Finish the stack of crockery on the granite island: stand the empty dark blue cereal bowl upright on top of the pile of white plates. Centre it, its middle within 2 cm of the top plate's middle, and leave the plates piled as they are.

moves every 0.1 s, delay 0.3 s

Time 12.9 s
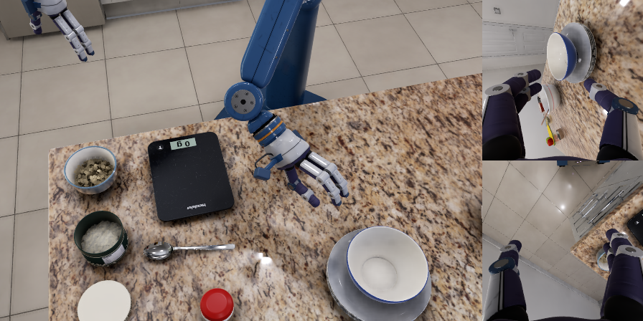C555 R402672450500600500585500447126t500425646i512574647m488574647e446586520 L542684356565551443463586535067t500542645i512459646m488459646e540604450

hold
hold
hold
hold
hold
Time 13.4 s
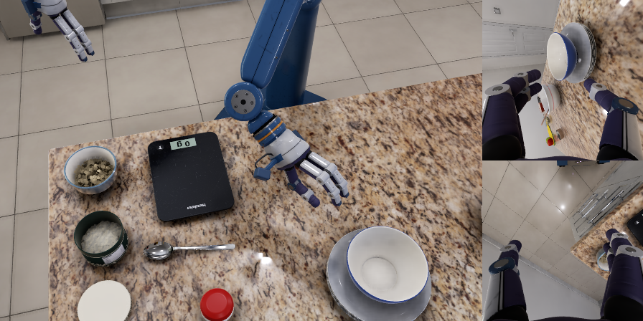C555 R402672450500600500585500447126t500425646i512574647m488574647e446586520 L542684356565551443463586535067t500542645i512459646m488459646e540604450

done
